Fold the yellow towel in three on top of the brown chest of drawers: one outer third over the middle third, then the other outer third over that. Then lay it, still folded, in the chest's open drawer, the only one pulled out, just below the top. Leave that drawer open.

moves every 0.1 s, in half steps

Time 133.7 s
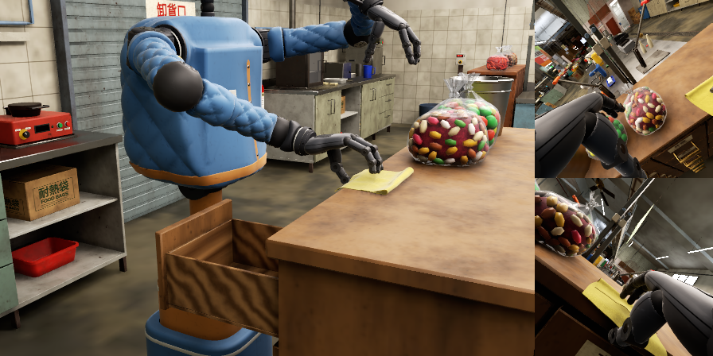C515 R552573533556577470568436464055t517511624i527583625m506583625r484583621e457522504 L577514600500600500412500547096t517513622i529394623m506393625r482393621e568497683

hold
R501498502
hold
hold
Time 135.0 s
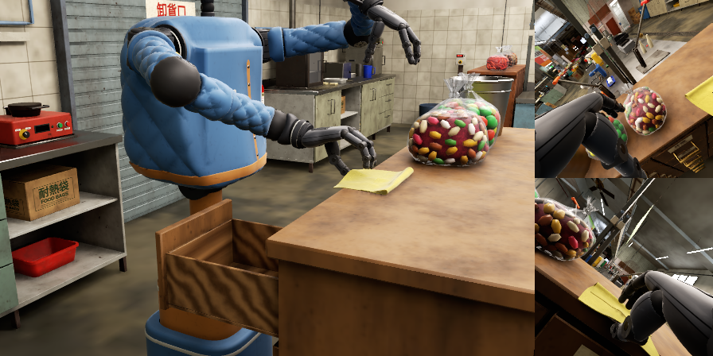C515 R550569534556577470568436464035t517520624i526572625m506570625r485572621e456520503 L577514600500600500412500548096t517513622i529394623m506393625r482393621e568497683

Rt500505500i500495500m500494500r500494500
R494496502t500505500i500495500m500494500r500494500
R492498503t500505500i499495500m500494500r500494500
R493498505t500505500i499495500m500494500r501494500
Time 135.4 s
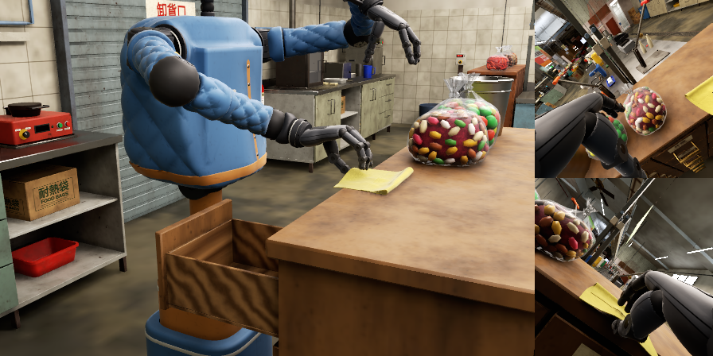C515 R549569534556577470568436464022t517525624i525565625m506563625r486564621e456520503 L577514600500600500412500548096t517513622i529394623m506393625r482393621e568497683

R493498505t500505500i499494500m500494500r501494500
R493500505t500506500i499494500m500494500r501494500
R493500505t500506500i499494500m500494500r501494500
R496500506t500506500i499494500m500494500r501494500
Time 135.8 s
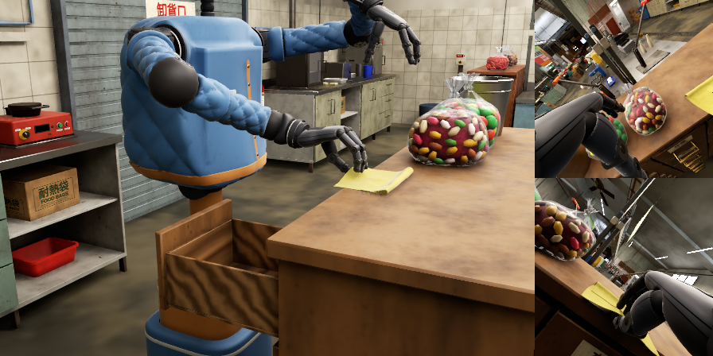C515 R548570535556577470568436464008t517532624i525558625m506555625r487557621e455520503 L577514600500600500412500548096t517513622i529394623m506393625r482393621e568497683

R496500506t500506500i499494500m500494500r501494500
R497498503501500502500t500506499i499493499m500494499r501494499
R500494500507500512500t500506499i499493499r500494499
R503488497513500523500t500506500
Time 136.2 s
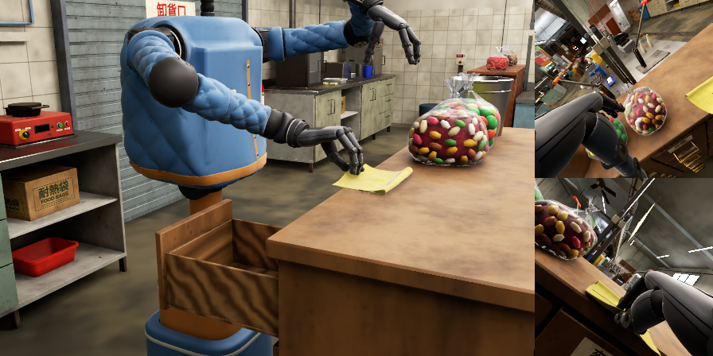C515 R548570535553580471570440463000t517537624i524552625m506549625r487549621e455519503 L577514600500600500412500547096t517513622i529394623m506393625r482393621e568497683

R506486498517500530500
R508486497519500534500t500505499m500498499e510452498
R508486497519500534500t501510496i499493497m500496498e513454502
R508486497518500532500t501514495i499490496m500495498e514458503
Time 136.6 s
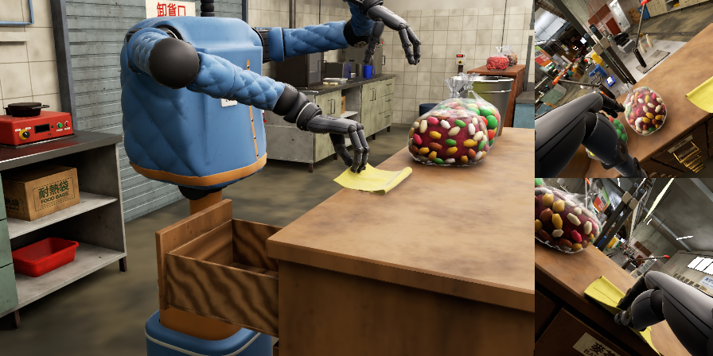C515 R549568534532593482582463456000t517538625i524551625m506549625r487547621e457510502 L577514600500600500412500547096t517513622i529394623m506393625r482393621e568497683

R506488498518500532500
R505488496519500534500
R509488495519500534500
R513488495519500534500
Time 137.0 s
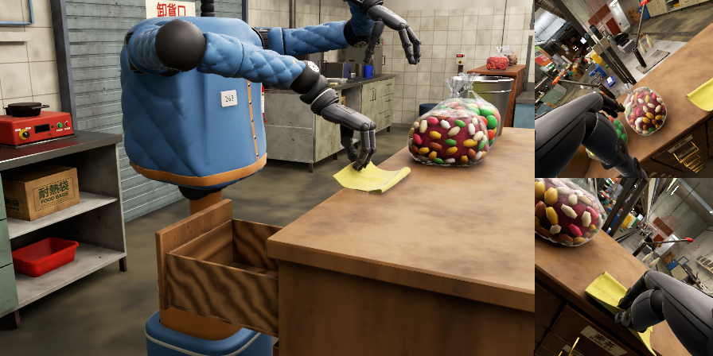C515 R550566534508600496588491453000t516538624i524551625m506549625r487547621e460503504 L577514600500600500412500547096t517513622i529394623m506393625r482393621e568497683

R514490493519500534500
R516492492518500532500
R516490492518500532500
R516492492519500534500
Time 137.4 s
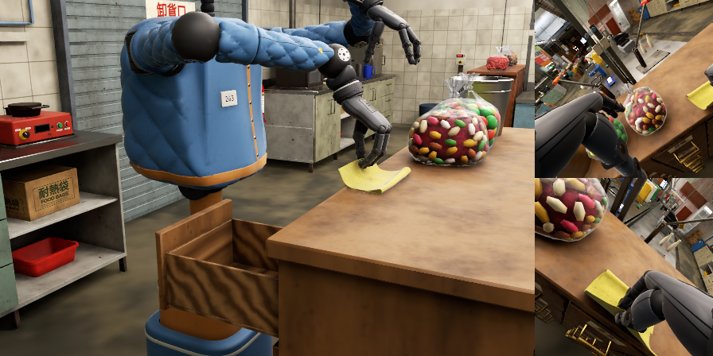C515 R553565532483598509587519454000t516538624i524551625m506549625r487547621e468500508 L577514600500600500412500547096t517513622i529394623m506393625r482393621e568497683

R518492491519500534500
R520494491516500532500
R529496485515500529500
R534500481514500527500
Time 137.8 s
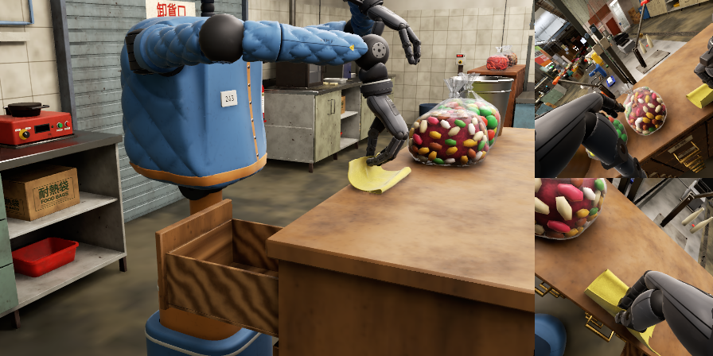C515 R558563530460589521579545458000t516538624i524551625m506549625r487547621e480501516 L577514600500600500412500547096t517513622i529394623m506393625r482393621e568497683

R536504481512500521500
R536506481507500514500
R531510480
R527512482501502502500
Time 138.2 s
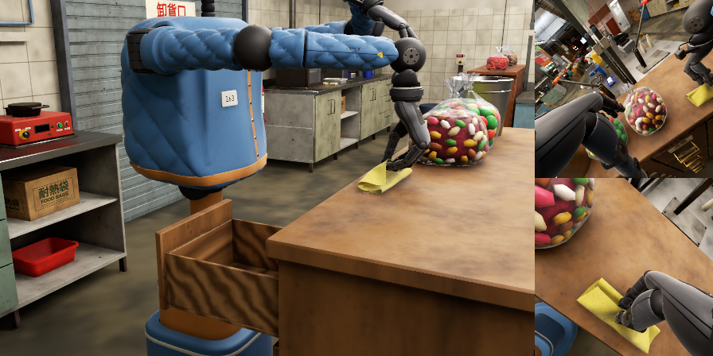C515 R566565526449582527572558462000t516538624i524551625m506549625r487547621e494506530 L577514600500600500412500547096t517513622i529394623m506393625r482393621e568497683

R517506488
hold
hold
R491498499497500499500
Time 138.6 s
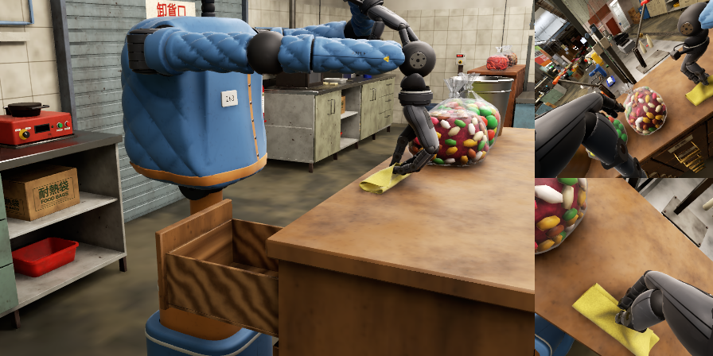C515 R569566524449581528572558462000t516538624i524551625m506549625r487547621e499508538 L577514600500600500412500548096t517513622i529394623m506393625r482393621e568497683

hold
hold
R495496504
hold
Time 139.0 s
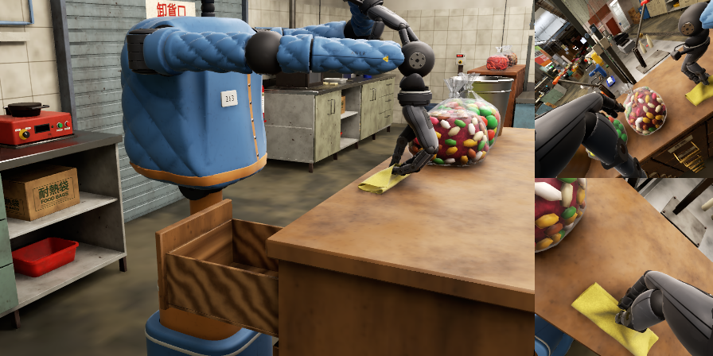C515 R568567524449582527572557461000t516538624i524551625m506549625r487547621e499508537 L577514600500600500412500547096t517513622i529394623m506393625r482393621e568497683

R496496501499500496500t501512496i499493497m500497498r500502501
R496496499494500489500t501499499i501505501m500510500r499513502
R496494499491500482500t500481500i502519501m500522501r498523502e460480444
R496494499491500480500t500473500i503532501m500531501r497530500
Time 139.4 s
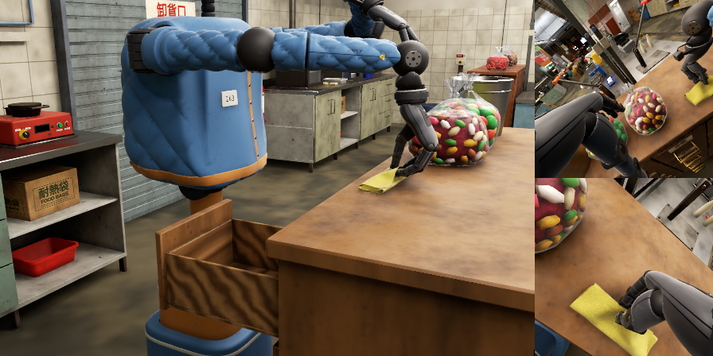C515 R569566524455586523576550459006t517535624i524557626m506558625r486559622e493506529 L577514600500600500412500548096t517513622i529394623m506393625r482393621e568497683

R498494501489500481500t500476500i502524499m500521499
R501496502488500479500i501514498m500514498
R503494501490500478500r499505499
R500494500491500480500m500503500
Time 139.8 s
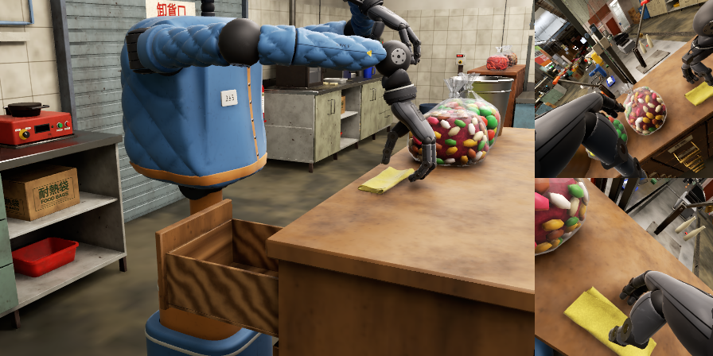C515 R570566523470594516583534456054t517512624i527582625m506582624r484581621e486503521 L577514600500600500412500547096t517513622i529394623m506393625r482393621e568497683

R497494499490496478500
R496486499489482474500r500501500
R489480500488464473500
R482482498493446475500
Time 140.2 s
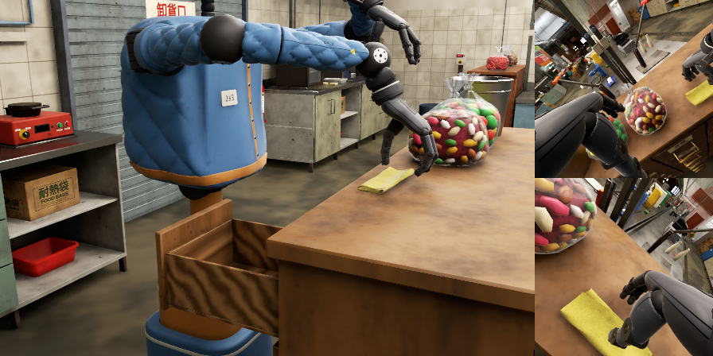C515 R570564523486599505593515466055t517511624i527582624m506583625r484582621e477501513 L577514600500600500412500548096t517513622i529394623m506393625r482393621e568497683

R475490496498436482500e452518467
R473498495500432489500e464522477
R473500497502430493500e480526486
R473500497502430495500e486534492
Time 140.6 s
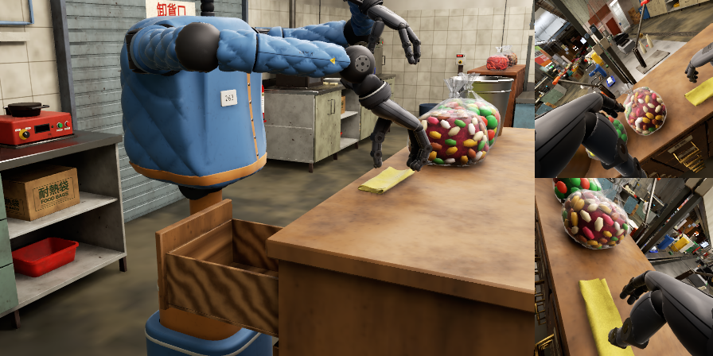C515 R565563521495600500599505516055t517511624i527582624m506583625r484583621e467505507 L577514600500600500412500547096t517513622i529394623m506393625r482393621e568497683

R473500497501430496500
R473500495500430494500
R476506498502434493500
R483524500501450497500
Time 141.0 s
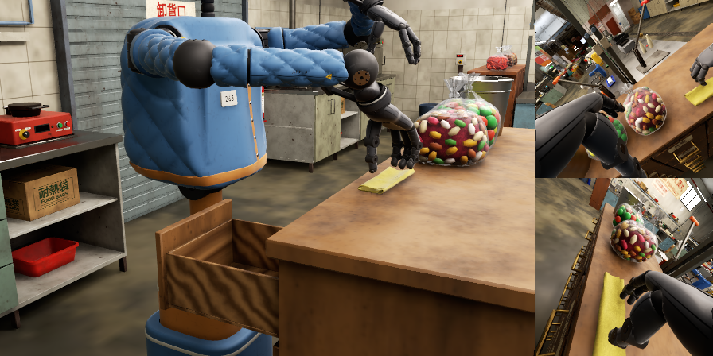C515 R560564520500600500578500562055t517511624i527582624m506583625r484583621e467513507 L577514600500600500412500548096t517513622i529394623m506393625r482393621e568497683

R492534501499468498500
R496530501
R498518501500496500500
R496508501
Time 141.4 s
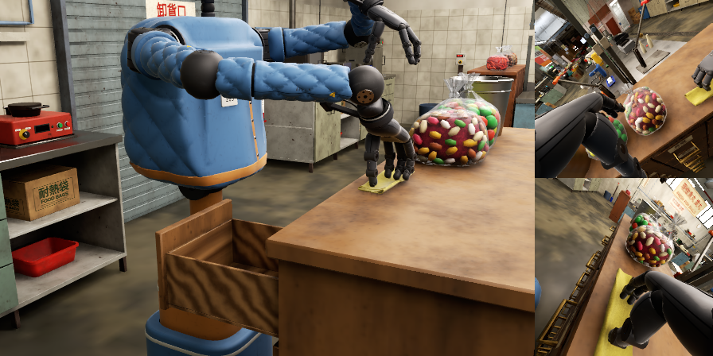C515 R559571520501600501568499573055t517511624i527582624m506582625r484583621e470517509 L577514600500600500412500548096t517513622i529394623m506393625r482393621e568497683

hold
hold
R497502503500520500500
R498502505500540500500e475486484
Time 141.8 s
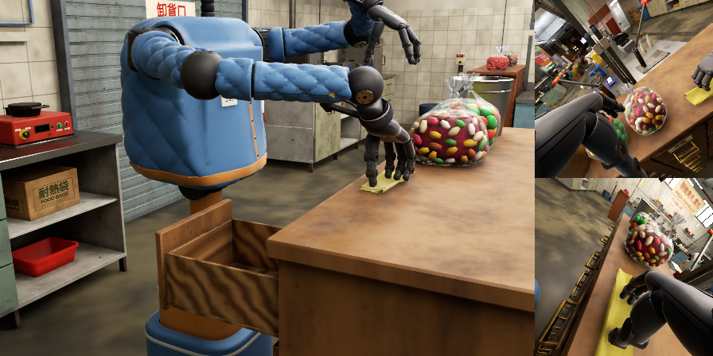C515 R559571520501600501572499569055t516511624i527582624m506582625r484583621e468517508 L577514600500600500412500548096t517513622i529394623m506393625r482393621e568497683

R496502506498554501500
R496502508498562501500
R496502508500562500500
R496502508502560499500t501501500
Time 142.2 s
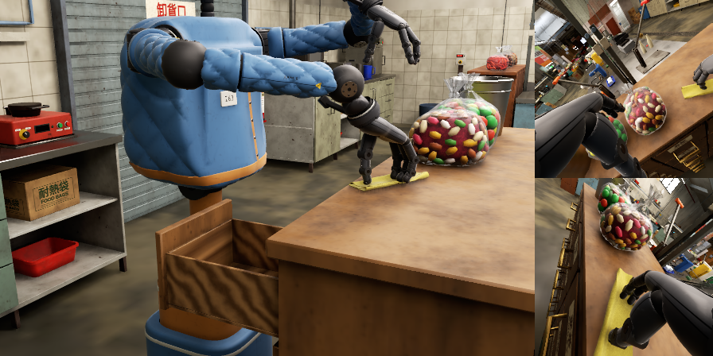C515 R559571521500600500594500533055t516511624i527582624m506582625r484583621e461511504 L577514600500600500412500547096t517513622i529394623m506393625r482393621e568497683

R495502508500560500500
R495502510500560500500e500496500
R494502513500562500500t501500500m500501500e505506502
R495502515500564500500
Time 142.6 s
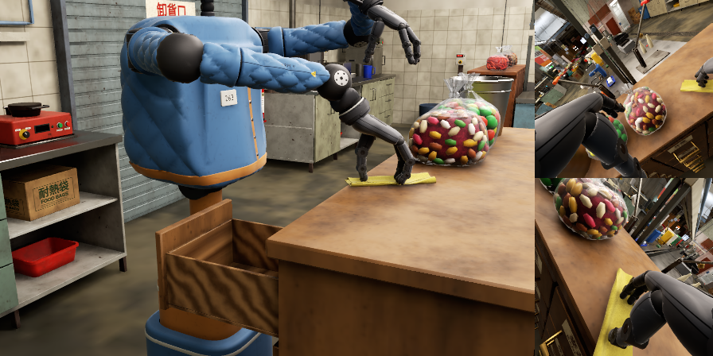C515 R559571523500600500599500489055t517511624i527582624m506583624r484583621e460509504 L577514600500600500412500548096t517513622i529394623m506393625r482393621e568497683

R497502516500564500500
R497502516500564500500
R497500514500558500500
R496500512500548500500t501500500
